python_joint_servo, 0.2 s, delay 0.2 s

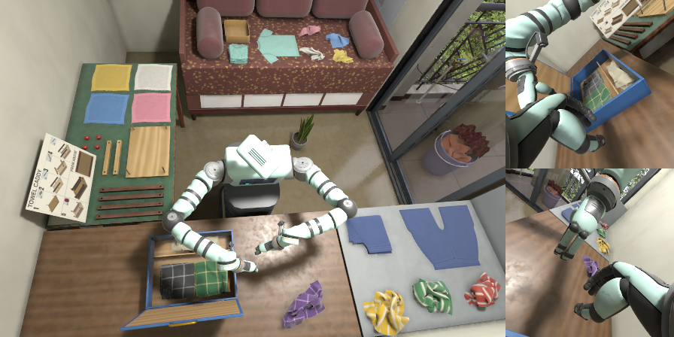R joints 102 63 -70 95 134 -71 -3, 548 -89 242, 0 0 -100, 26 97 0, 25, tips 13 21 104, 17 58 105, 4 58 105. L joints 116 56 -86 109 122 -53 15, 469 -8 227, 0 0 -100, -25 97 0, 25, tips 13 -20 104, 18 -58 105, 4 -58 105. Torso joints 165. Base. Camera 710 -208 1580, -44 13 -89, 10 99 9
right.servo_j([1.780, 1.098, -1.227, 1.654, 2.344, -1.247, -0.048])
right.gripper.move(0.025)
right.move_thumb(0.013, 0.021, 0.104)
right.move_index(0.017, 0.058, 0.105)
right.move_middle(0.004, 0.058, 0.105)
left.servo_j([2.030, 0.978, -1.494, 1.910, 2.130, -0.920, 0.255])
left.gripper.move(0.025)
left.move_thumb(0.013, -0.020, 0.104)
left.move_index(0.018, -0.058, 0.105)
left.move_middle(0.004, -0.058, 0.105)
torso.move(0.165)
base.move(0.000, 0.000, 0.000)

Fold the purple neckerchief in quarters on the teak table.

right.servo_j([1.770, 1.110, -1.222, 1.655, 2.351, -1.247, -0.062])
right.move_thumb(0.013, 0.020, 0.104)
right.move_middle(0.004, 0.059, 0.105)
left.servo_j([2.037, 0.960, -1.498, 1.898, 2.128, -0.922, 0.263])
left.move_thumb(0.013, -0.020, 0.105)
left.move_index(0.018, -0.059, 0.106)
base.move(-0.003, 0.081, -0.002)
